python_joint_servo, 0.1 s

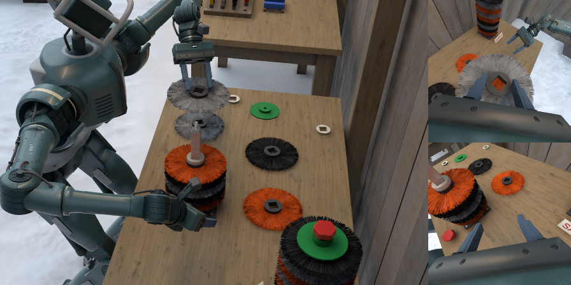R joints 110 70 -116 93 -41 55 -65, 506 -275 895, 25 70 -67, 94 -34 0, 74. L joints 135 44 -99 122 -70 49 28, 390 15 1090, 41 -62 -67, -82 -57 2, 52. Torso joints 263. Base. Camera 849 -1239 1932, -24 75 -62, 94 33 3
right.servo_j([1.912, 1.214, -2.017, 1.630, -0.711, 0.960, -1.138])
right.gripper.move(0.074)
left.servo_j([2.360, 0.768, -1.732, 2.128, -1.226, 0.847, 0.492])
left.gripper.move(0.052)
torso.move(0.263)
base.move(0.000, 0.000, 0.000)

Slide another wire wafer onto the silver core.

right.servo_j([1.911, 1.215, -2.017, 1.629, -0.710, 0.960, -1.139])
left.servo_j([2.414, 0.568, -1.785, 2.054, -1.351, 0.809, 0.765])
left.gripper.move(0.042)
